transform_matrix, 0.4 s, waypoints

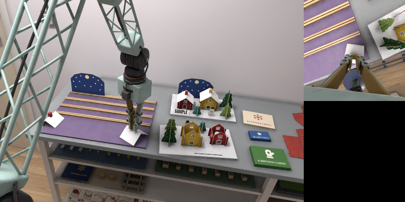R 643 -195 81, 0 0 -100, -47 -88 0, 13. Camera -255 -398 857, 81 12 -57, 18 -98 5
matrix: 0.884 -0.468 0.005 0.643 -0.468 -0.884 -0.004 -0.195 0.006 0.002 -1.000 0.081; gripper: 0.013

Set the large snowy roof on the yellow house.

matrix: 0.860 -0.511 0.005 0.644 -0.511 -0.860 -0.004 -0.208 0.007 0.001 -1.000 0.160; gripper: 0.000
